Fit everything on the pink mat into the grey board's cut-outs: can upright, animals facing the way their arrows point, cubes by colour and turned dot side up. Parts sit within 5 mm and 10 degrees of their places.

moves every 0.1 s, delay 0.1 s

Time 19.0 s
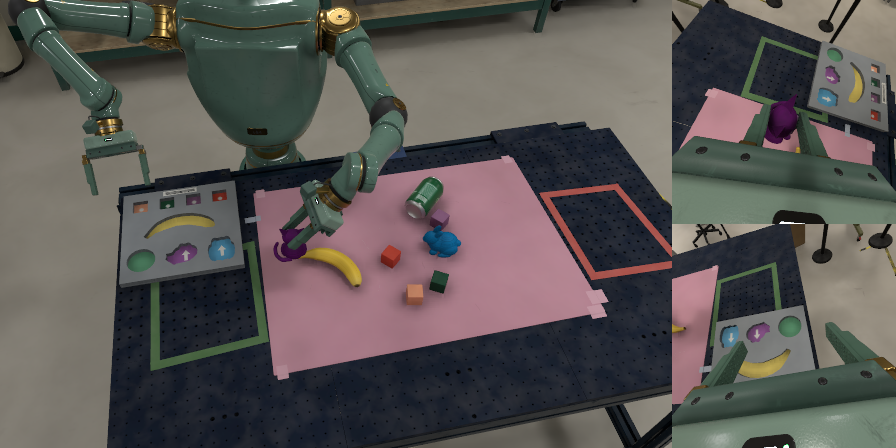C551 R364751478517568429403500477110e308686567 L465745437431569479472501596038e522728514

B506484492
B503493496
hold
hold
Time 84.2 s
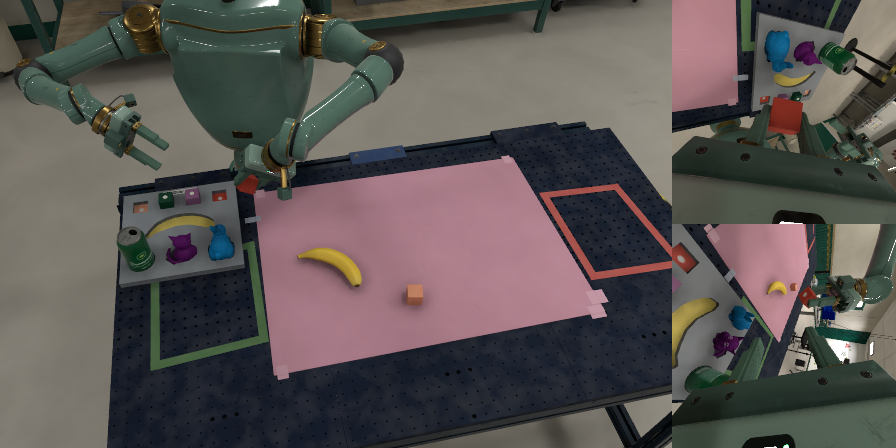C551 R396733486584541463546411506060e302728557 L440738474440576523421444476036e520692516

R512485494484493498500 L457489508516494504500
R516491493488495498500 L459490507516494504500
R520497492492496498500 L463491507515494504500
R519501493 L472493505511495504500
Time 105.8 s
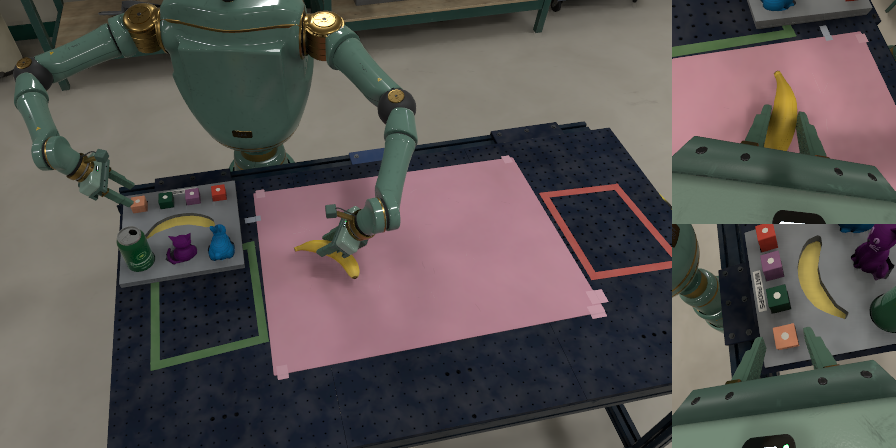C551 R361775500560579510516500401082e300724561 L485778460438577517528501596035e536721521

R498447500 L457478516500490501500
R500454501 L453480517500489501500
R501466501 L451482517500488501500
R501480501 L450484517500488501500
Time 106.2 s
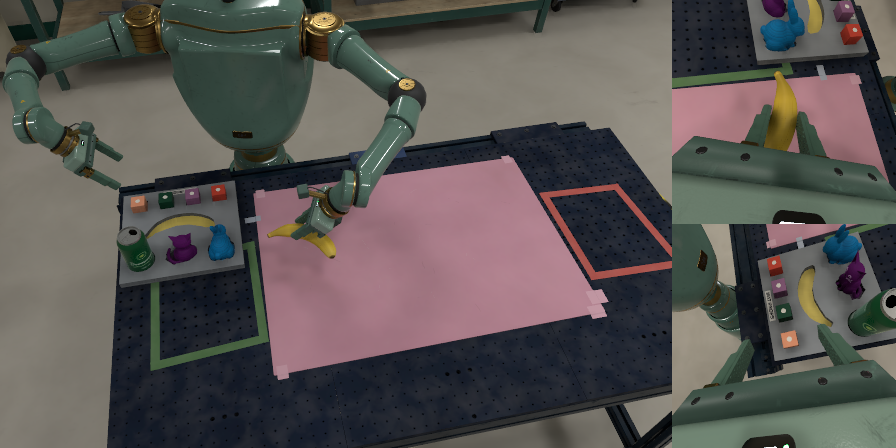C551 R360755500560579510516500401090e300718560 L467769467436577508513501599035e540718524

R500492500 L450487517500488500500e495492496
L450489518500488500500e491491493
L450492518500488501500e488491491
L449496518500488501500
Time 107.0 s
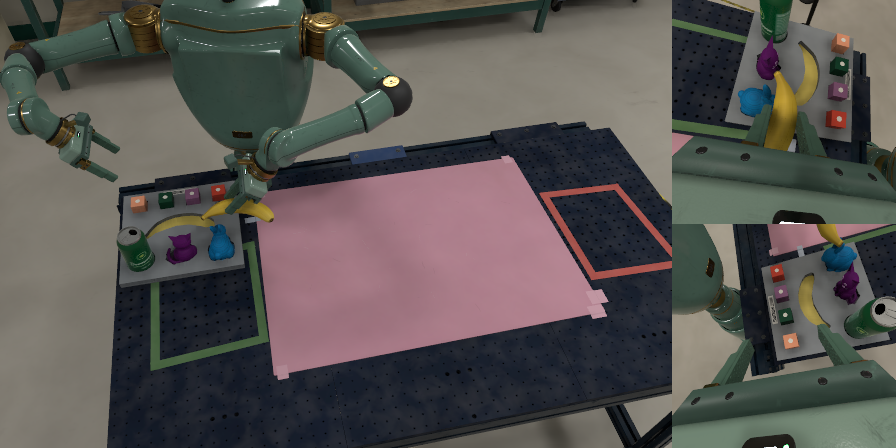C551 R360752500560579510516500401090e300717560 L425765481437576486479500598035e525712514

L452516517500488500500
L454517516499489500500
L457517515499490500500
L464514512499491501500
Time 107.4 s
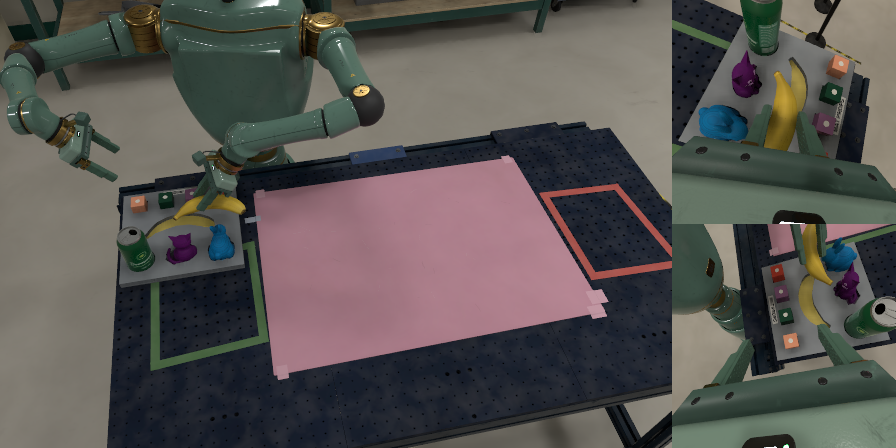C551 R360752500560579510516500401090e300717560 L405772488440576476464500593035e507716508

L475510508500493501500
L486506505500496500500
hold
L499501500
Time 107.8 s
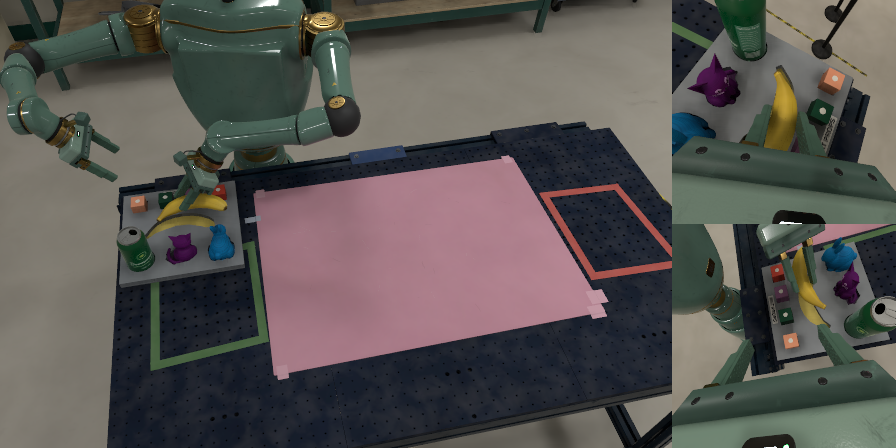C551 R360752500560579510516500401090e300717560 L396776491442576472456500590035e499719506

hold
hold
hold
L495501498
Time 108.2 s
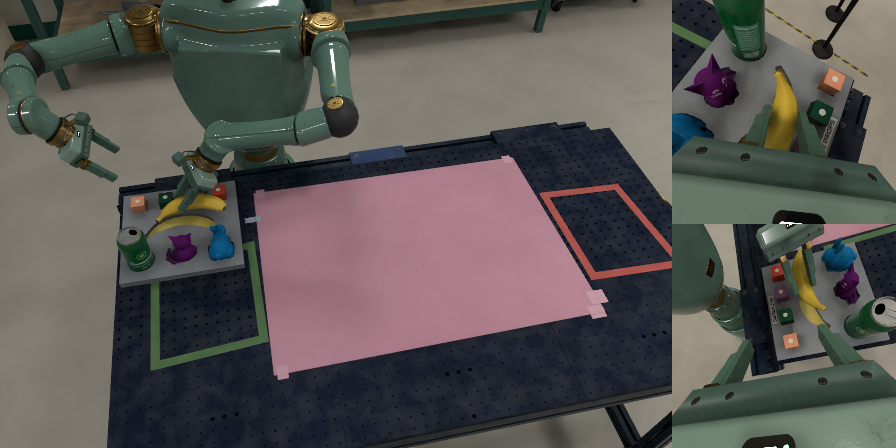C551 R360752500560579510516500401090e300717560 L396776491442576472456500590035e499719506

L489504495
L483509492
L480512490
L484514493
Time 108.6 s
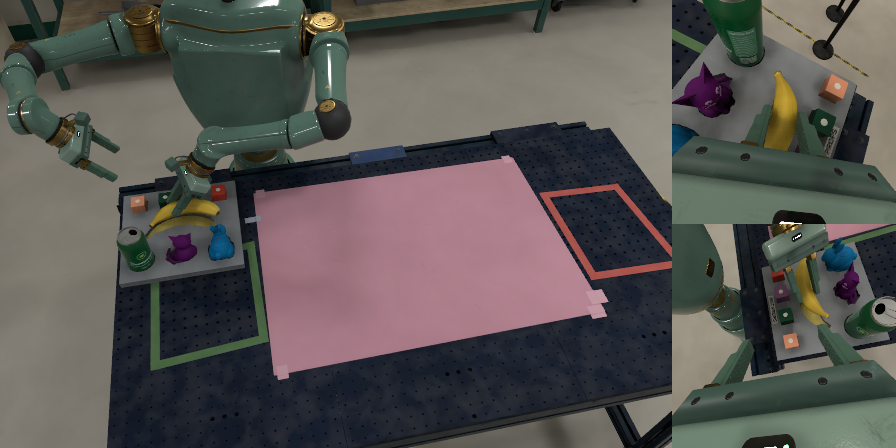C551 R360752500560579510516500401090e300717560 L389780488442576472456500590035e492722506

L491515496499499501500
L496513499
L499511500
L500508500
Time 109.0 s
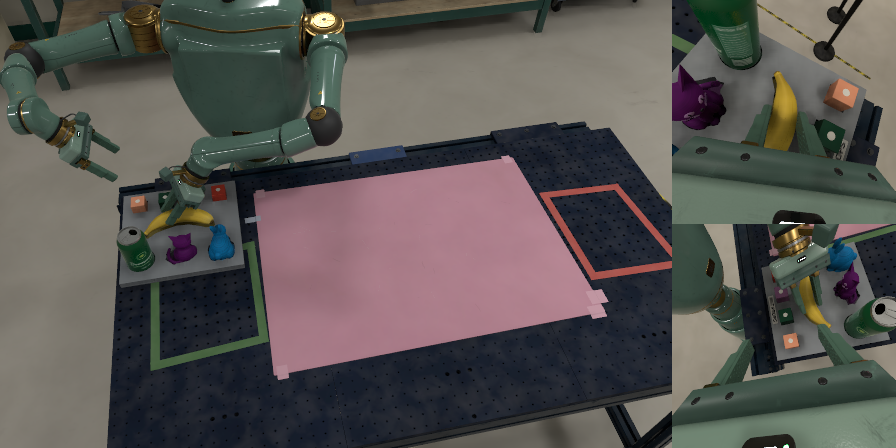C551 R360752500560579510516500401090e300717560 L387786486442576471455500589035e489727507

L501506500
hold
hold
hold
L500500501
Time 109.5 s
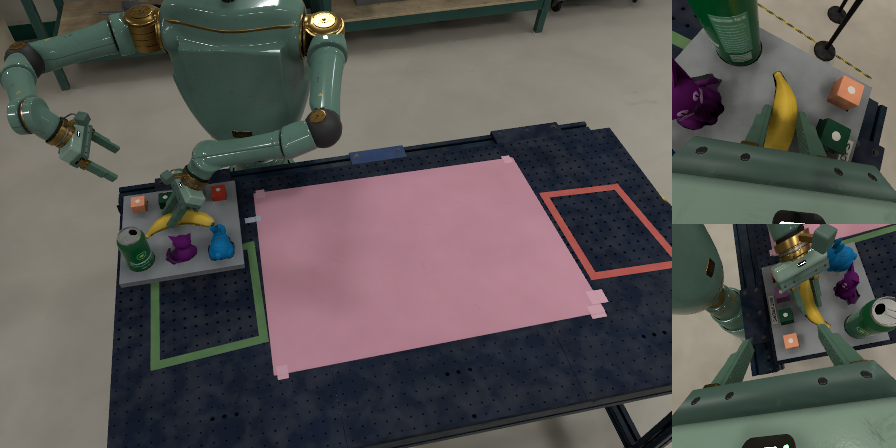C551 R360752500560579510516500401090e300717560 L387787486442576471455500589035e489728507

L500500501501500500520
hold
hold
hold
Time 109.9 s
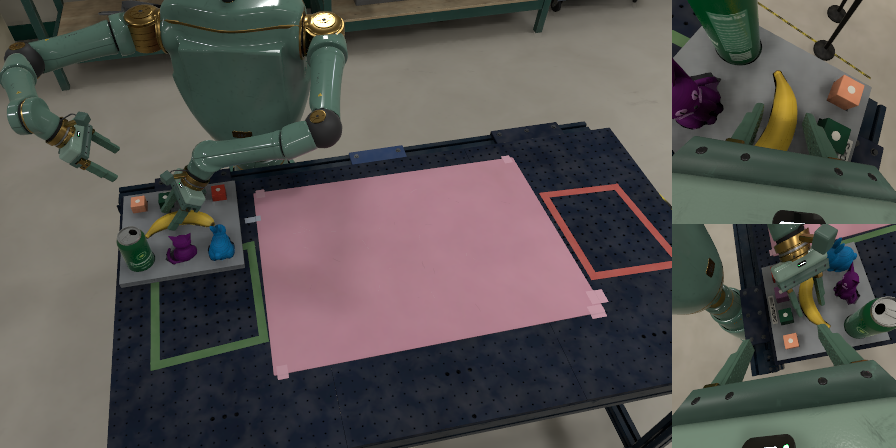C551 R360752500560579510516500401090e300717560 L387787487442576471455499589055e489728507

L500498500
L502494501e501493499
L504488502499500500500
L508479504
L511470506500500500535
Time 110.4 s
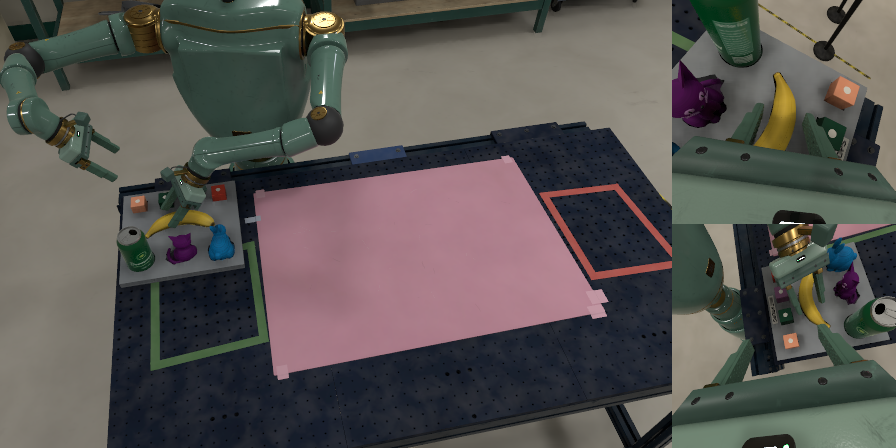C551 R360752500560579510516500401090e300717560 L389782487442576471455500589055e491724506

L514464511500500500500
L518460516
L521457520e522468502
L524457524
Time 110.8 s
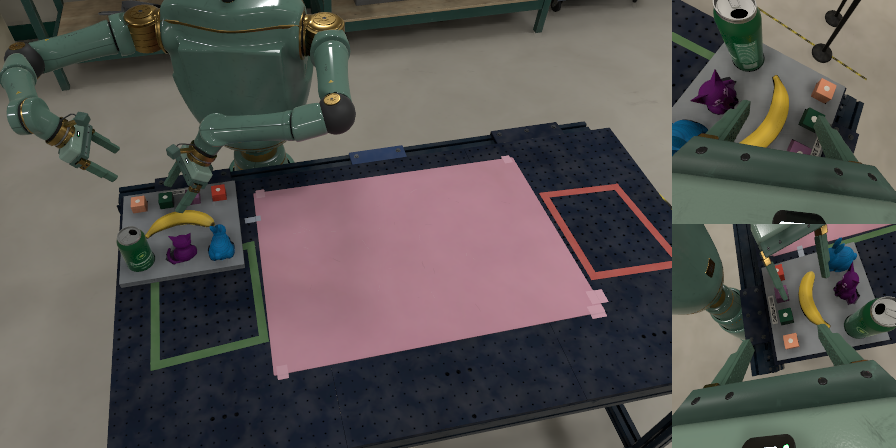C551 R360752500561579510516500401090e300717560 L396766493441575470455500589090e499713506

L525460525
L525464525
L519474519
L513484513
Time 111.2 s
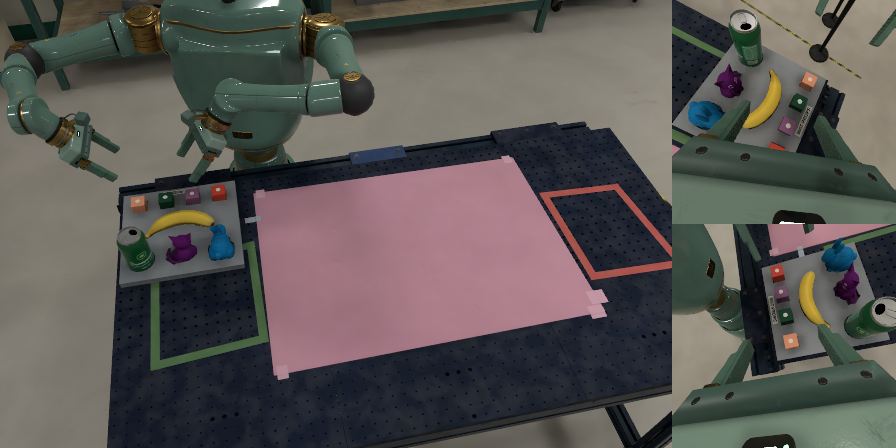C551 R360752500561579510516500401090e300717560 L406752503441575470455501589090e509703509

L506492506
L502497503
hold
hold
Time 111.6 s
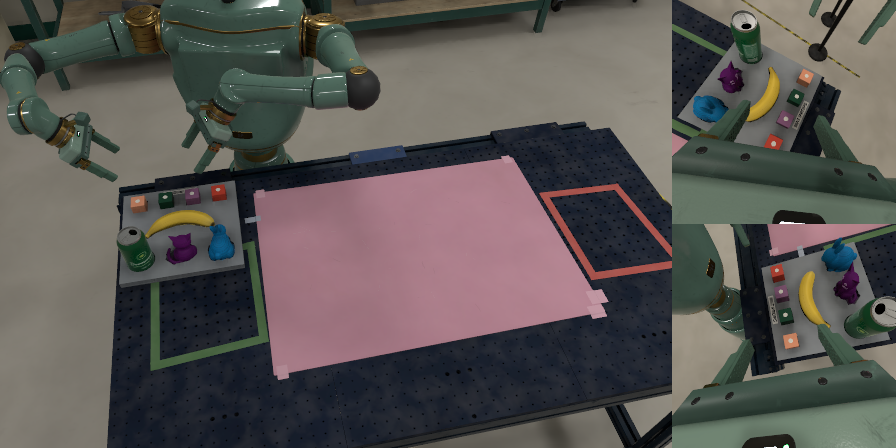C551 R360752500560579510516500401090e300717560 L407750504442576471455500589090e511702510

hold
hold
hold
hold
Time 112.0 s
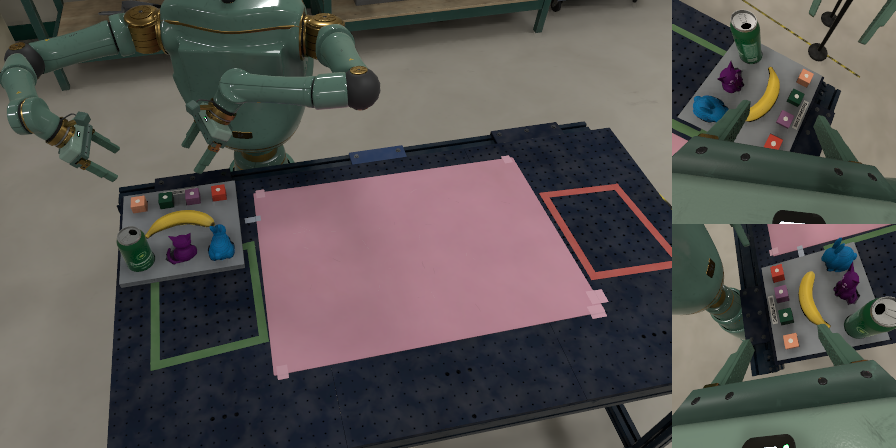C551 R360752500560579510516500401090e300717560 L407750504442576471455500589090e511702510

hold
hold
hold
hold
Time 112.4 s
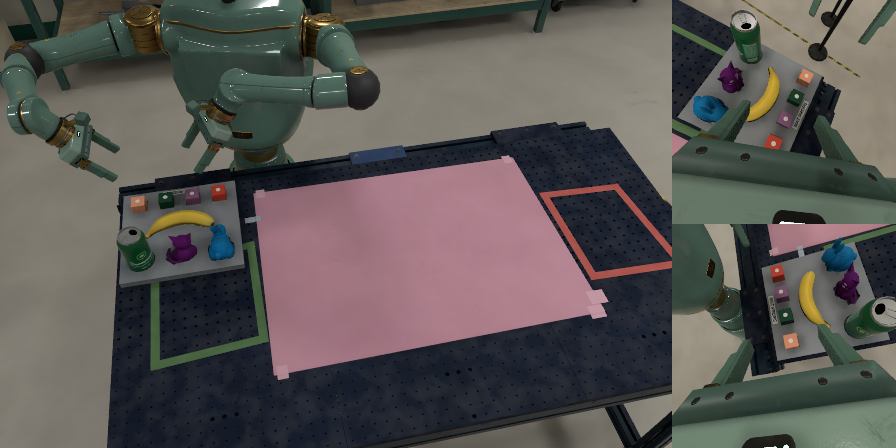C551 R360752500560579510516500401090e300717560 L407750504442576471455500589090e511702510

done
